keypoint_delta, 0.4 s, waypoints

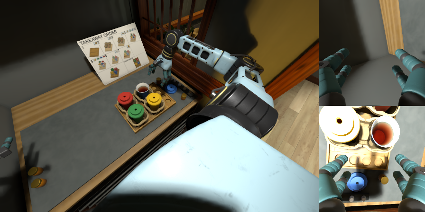R -9 457 492, -34 93 -10, -72 -19 66, 86, tips 18 -51 131, 19 51 131, -19 51 131, -19 -51 131. L -543 346 124, -45 30 84, -2 94 -35, 83, tips 19 50 131, 19 -49 131, -19 -50 131, -19 50 131. Base. Head -45 57. Camera 1475, 0 84 54, 100 0 0

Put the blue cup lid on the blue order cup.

R550557538573496510585535539t500500500i500500500m500500500r500500500 L500500500500500500500500500t500501500r500500500 B500500500 E501500
